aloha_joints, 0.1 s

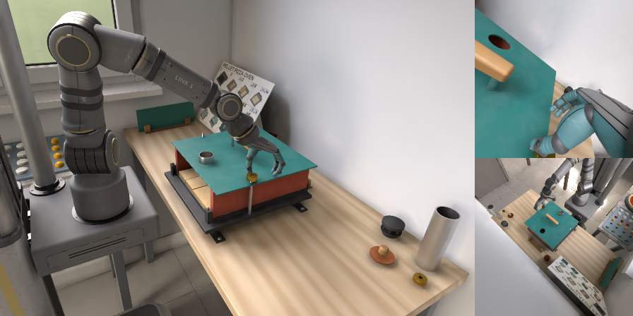R joints -66 -12 -87 124 -25 21 16, 442 -158 165, 0 0 -100, 94 -35 -1, 51, tips 17 5 104, 18 68 105, 3 69 105. Torso joints 515. Base. Camera 7 -748 601, 45 75 -48, 87 -50 4
[-1.145, -0.204, -1.518, 2.164, -0.430, 0.372, 0.271, 0.63, 0.017, 0.005, 0.104, 0.018, 0.068, 0.105, 0.003, 0.069, 0.105, 0.515, 0.000, 0.000, 0.000]

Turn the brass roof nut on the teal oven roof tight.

[-1.245, -0.232, -1.641, 2.130, -0.443, 0.378, 0.242, 0.51, 0.012, 0.015, 0.104, 0.018, 0.068, 0.105, 0.003, 0.069, 0.105, 0.515, 0.000, 0.000, 0.000]
